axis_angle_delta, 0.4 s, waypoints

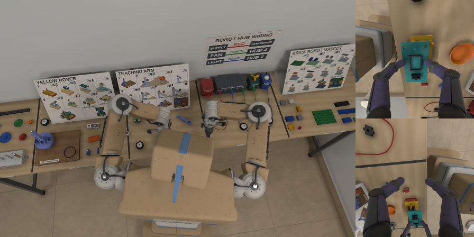R 362 -139 125, 0 -1 -100, -100 -7 0, 45, tips 0 -31 146, 0 31 146. L 329 99 87, -2 0 -100, 98 20 -2, 40, tips 0 29 146, 0 -28 147. Base. Camera -168 -1 1437, 42 2 -91, 6 -100 1

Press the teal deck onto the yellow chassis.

right position: 0.0 0.0 0.0; rotation: 0.98 0.17 0.09 0.1; gripper: 4.5; index: 0.0 0.0 0.0
left position: 1.8 0.4 -0.8; rotation: -0.47 -0.88 -0.01 0.5; gripper: 2.5; thumb: 0.0 -3.8 -1.9; index: 0.0 5.3 -3.2
base: 0.0 0.0 0.0
